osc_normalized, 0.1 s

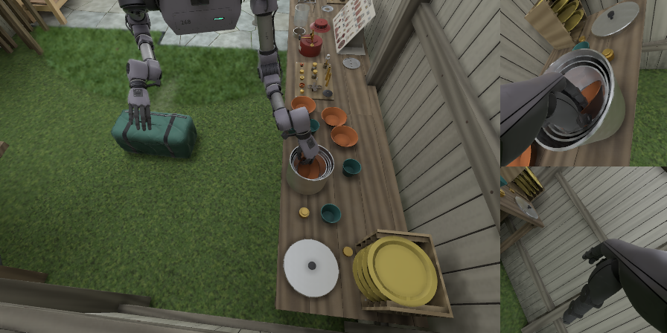R 284 -303 1094, 52 -19 -83, 84 26 47, 96, tips 15 -12 123, 26 105 124, 5 106 125, -16 106 122, -40 102 103. L 469 342 924, -14 -8 -99, -85 -49 16, 5, tips 16 -37 124, 21 -57 125, 5 -57 125, -12 -43 56, -28 -40 51. Base. Camera 1019 32 1867, -50 7 -86, 16 99 -2

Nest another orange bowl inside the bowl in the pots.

[0.000, 0.000, 0.000, 0.000, 0.000, 0.000, -1.00, 0.000, 0.000, 0.000, 0.000, 0.000, 0.000, 0.000, 0.000, 0.000, 0.000, 0.000, 0.000, 0.000, 0.000, 0.000, 0.005, 0.007, 0.049, 0.000, 0.000, 0.000, 0.81, 0.000, 0.000, 0.000, 0.000, 0.000, 0.000, 0.000, 0.000, 0.000, 0.000, 0.000, 0.000, 0.000, 0.000, 0.000, 0.000, 0.000, 0.000]
